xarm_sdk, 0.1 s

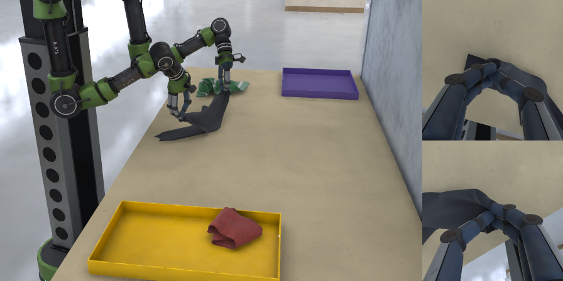R 380 11 913, 0 0 -100, -36 -93 0, 0, tips 0 -6 145, 12 6 147, -12 4 147. L 424 340 911, 1 0 -100, 58 -81 1, 0, tips 0 5 145, 12 -3 147, -12 -5 147. Base. Camera 1097 -1425 1571, -35 83 -43, 92 38 0
right.set_servo_cartesian([379.9, 10.9, 912.6, 179.8, -0.2, -20.8])
right.set_gripper_position(0)
right.move_thumb(0.0, -6.3, 145.4)
right.move_index(11.5, 5.6, 147.3)
right.move_middle(-11.5, 4.2, 147.3)
left.set_servo_cartesian([424.1, 339.9, 911.0, 179.6, -0.2, 35.6])
left.set_gripper_position(0)
left.move_thumb(0.0, 4.6, 144.9)
left.move_index(11.5, -3.4, 147.3)
left.move_middle(-11.5, -5.3, 147.5)
base.move(0.0, 0.0, 0.0)

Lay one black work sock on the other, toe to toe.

right.set_servo_cartesian([342.0, 18.3, 881.1, 180.1, 0.0, -20.8])
right.set_gripper_position(3)
right.move_thumb(0.0, 17.9, 131.8)
right.move_index(11.5, -14.0, 136.6)
right.move_middle(-11.5, -16.2, 137.0)
left.set_servo_cartesian([387.2, 347.7, 878.3, 180.0, -0.1, 35.6])
left.move_thumb(0.0, -18.7, 130.9)
left.move_index(11.5, 16.5, 136.2)
left.move_middle(-11.5, 16.0, 136.0)
base.move(0.0, 0.1, 0.0)
